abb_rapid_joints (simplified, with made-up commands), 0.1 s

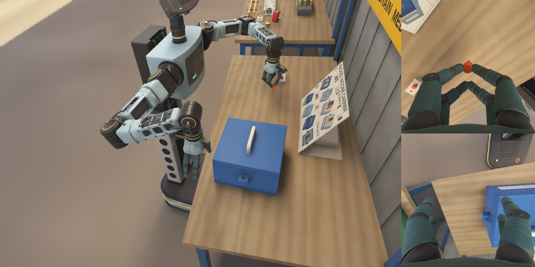R joints -60 72 81 120 92 -111 -76, 307 -467 262, 0 0 -100, 0 100 0, 112, tips 19 -66 131, 19 66 131, -19 66 131, -19 -66 131. L joints 75 57 -76 113 -97 95 -72, 438 222 164, 0 1 -100, -59 -81 -1, 10, tips 19 12 129, 19 -14 131, -19 -4 130, -19 4 130. Torso joints 717. Base. Camera 602 -993 991, -33 64 -70, 92 37 -10
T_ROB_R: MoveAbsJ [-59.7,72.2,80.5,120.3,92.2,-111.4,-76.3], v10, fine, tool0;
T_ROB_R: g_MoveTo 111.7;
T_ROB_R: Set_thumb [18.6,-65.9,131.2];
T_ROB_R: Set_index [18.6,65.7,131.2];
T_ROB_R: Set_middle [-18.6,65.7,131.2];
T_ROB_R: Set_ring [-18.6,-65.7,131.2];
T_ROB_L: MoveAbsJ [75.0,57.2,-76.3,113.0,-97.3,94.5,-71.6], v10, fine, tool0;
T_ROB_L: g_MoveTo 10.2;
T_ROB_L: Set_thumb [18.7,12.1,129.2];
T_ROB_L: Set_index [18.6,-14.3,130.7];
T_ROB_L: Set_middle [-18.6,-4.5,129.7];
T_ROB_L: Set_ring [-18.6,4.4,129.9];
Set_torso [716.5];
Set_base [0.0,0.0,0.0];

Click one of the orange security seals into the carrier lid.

T_ROB_R: MoveAbsJ [-59.7,72.2,80.5,120.2,92.2,-111.3,-76.4], v10, fine, tool0;
T_ROB_L: MoveAbsJ [76.6,46.3,-78.2,111.1,-97.8,95.1,-77.1], v500, fine, tool0;
T_ROB_L: g_MoveTo 0.0;
T_ROB_L: Set_thumb [18.7,-18.2,109.8];
T_ROB_L: Set_index [18.6,30.6,93.7];
T_ROB_L: Set_middle [-18.6,35.6,90.4];
T_ROB_L: Set_ring [-18.6,-35.7,90.5];
Set_base [0.0,-0.1,0.0];
